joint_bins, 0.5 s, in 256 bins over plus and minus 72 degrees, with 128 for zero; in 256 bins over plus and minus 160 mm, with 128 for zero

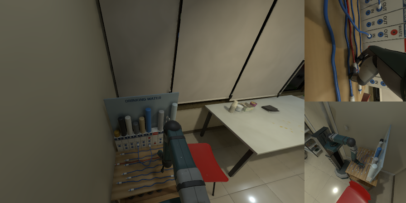R joints 5 75 111 -54 -47, 545 -56 800, 28 -46 -84, 86 51 1, 5, tips 18 33 106, 18 63 108, 6 44 74. Torso joints 802. Camera 27 156 1775, 83 -16 -54, -19 -98 0

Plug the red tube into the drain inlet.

128 126 130 128 128 0 129 139 122 130 118 122 128 128 125 128
